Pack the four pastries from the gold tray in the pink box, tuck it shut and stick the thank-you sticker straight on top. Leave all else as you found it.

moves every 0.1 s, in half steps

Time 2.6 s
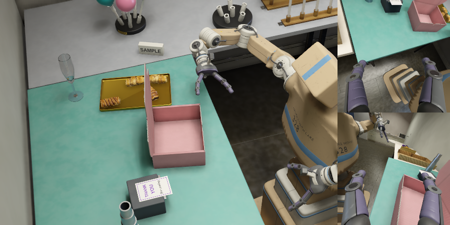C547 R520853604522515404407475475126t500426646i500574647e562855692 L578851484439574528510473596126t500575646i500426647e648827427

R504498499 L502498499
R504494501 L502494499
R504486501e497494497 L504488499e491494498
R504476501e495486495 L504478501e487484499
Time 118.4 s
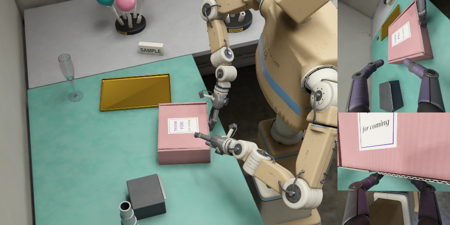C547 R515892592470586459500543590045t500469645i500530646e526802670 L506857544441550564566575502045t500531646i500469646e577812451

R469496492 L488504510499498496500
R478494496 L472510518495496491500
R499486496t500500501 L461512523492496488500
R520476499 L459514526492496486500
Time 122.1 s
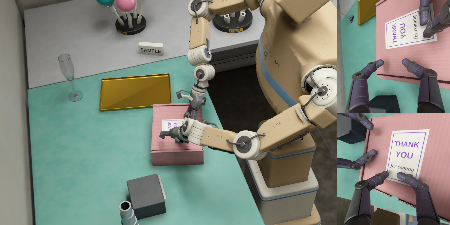C547 R492879582468586460485537592018t500480646i500515645e513792661 L475876563459578547588547499042t500527645i500469646e543806494

R503478495i500510505 Lt500509502
R496472499i500509504 Lt500510502
R487474499i500502500 Lt500510502
R467482501i500497498 Lt500511502
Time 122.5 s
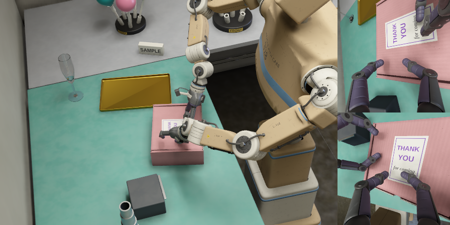C547 R490874582468586459485538591026t500480646i500524649e512789661 L474876563459578547589547499042t500528646i500469646e543806494

R450494499i500495497
R458508499 Lt500512502
R475516499
R490522501i500499500 Lt500512502
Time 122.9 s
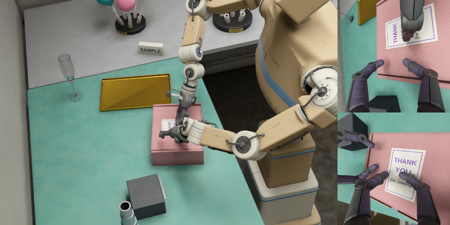C547 R482877582468586459485538591022t500480646i500520646e511789659 L474876563459578548588547499043t500529646i500469646e543806494

R498524501 Lt500512502
R502514499 Lt500513502
R506508498i500504502
Ri500506503
Ri500508504 Lt500514502
R505502496t500493500i500516504
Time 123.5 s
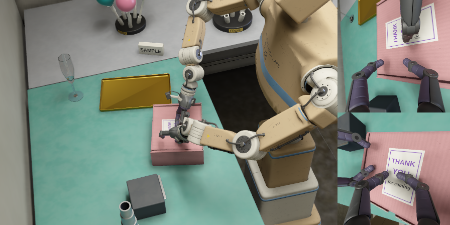C547 R481879582467586460485537592017t500480646i500514644e511790659 L474876563459578547588547499044t500529646i500469646e543806494

R505482496t500483500i500530503 Lt500514502
R506458500i500534502 L506506498t500520501i500495500
R508436514i500531500 L507486496t500522501
R515428531i500508499 L509462495t500522501e492490477
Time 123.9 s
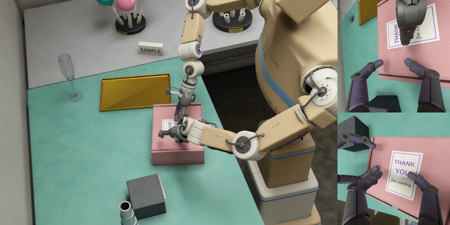C547 R482872583468586460485538591063t500464646i500544647e511786662 L474875563459578547589547499055t500538646i500466646e543805493

R525438551i500494500 L513438486t500515500e491484461
R529452567i500489500 L518426474t500495500
R533458574i500491500 L527428455t500487500
R533462574 L533440441t500486499
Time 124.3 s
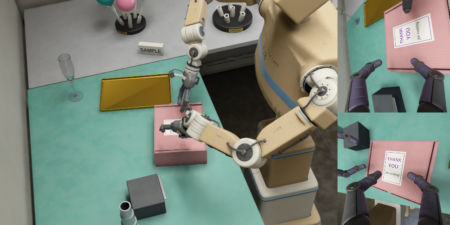C547 R487861597468585459485538591058t500463646i500538647e516778676 L477862558459578547588547499064t500545647i500465646e543803482

R530464573 L535446432
R527466567 L534452435
R524470556 L529460446
R517478541 L522470461
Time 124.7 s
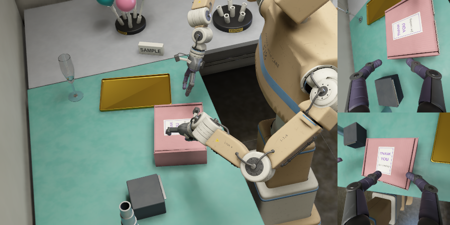C547 R492854611468585459485538591056t500463646i500536646e527772690 L484852545459578547588547499056t500537646i500464646e547802469

R510488522 L513484478
hold
hold
hold
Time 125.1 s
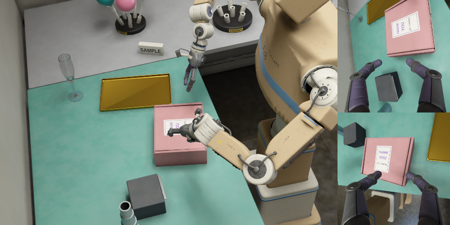C547 R493853614468586459485538591056t500463646i500536646e530771692 L485850543459578547588547499056t500537646i500464646e547801467

hold
L506496498
hold
R503496497
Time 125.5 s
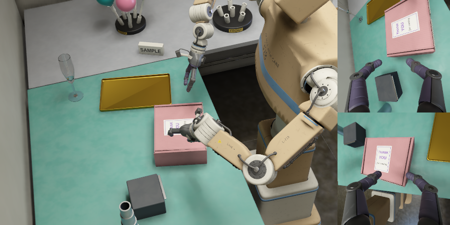C547 R493853614468586459485538591056t500463646i500536646e530771692 L486850543459578547588547499056t500537646i500464646e548801467

L501498498
hold
hold
hold
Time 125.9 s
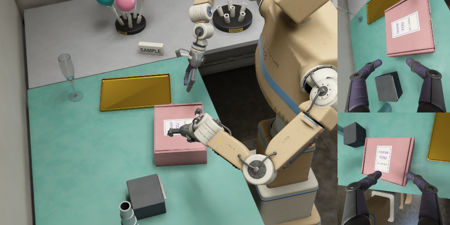C547 R493852614468586459485538591056t500463646i500536646e530771692 L485850543459578547588547499056t500537646i500464646e547801467

hold
hold
hold
hold
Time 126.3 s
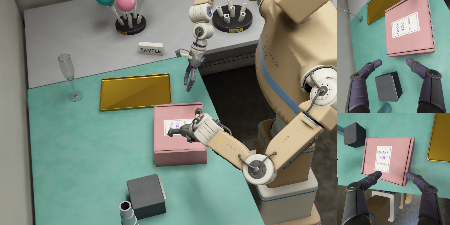C547 R493852614468586459485538591056t500463646i500536646e530771692 L485850543459578547588547499056t500537646i500464646e547801467

hold
hold
hold
hold
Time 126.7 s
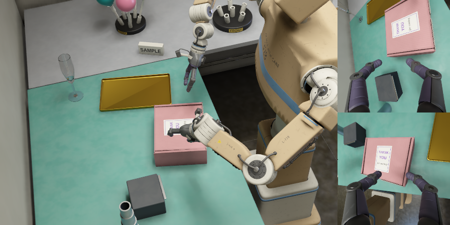C547 R493852614468586459485538591056t500463646i500536646e530771692 L485850543459578547588547499056t500537646i500464646e547801467

done
